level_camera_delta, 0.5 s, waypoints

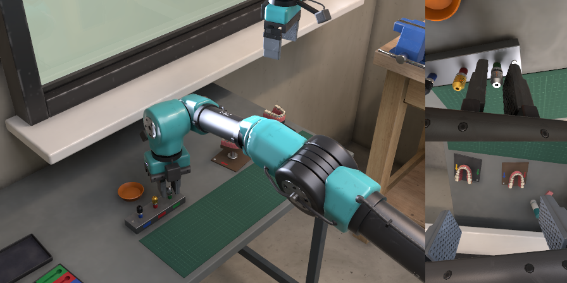R 154 571 1150, 0 100 0, -46 0 -89, 94. L -111 854 968, -2 100 0, 92 2 38, 22. Camera 905, 0 60 80, 100 1 0

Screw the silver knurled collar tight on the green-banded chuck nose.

R500500500 L500501500500501500487
